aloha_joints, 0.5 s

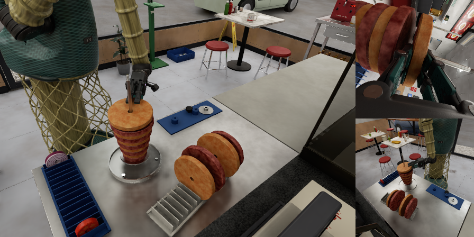R joints 130 -4 16 124 -100 -90 81, 655 -280 263, 40 -91 -14, 6 -13 99, 20. Torso joints 684. Camera 1090 -872 744, -31 73 -60, 90 42 5
[2.276, -0.075, 0.287, 2.156, -1.741, -1.575, 1.410, 0.18, 0.684]

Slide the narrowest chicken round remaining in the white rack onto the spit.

[2.276, -0.073, 0.287, 2.153, -1.734, -1.576, 1.406, 0.31, 0.684]
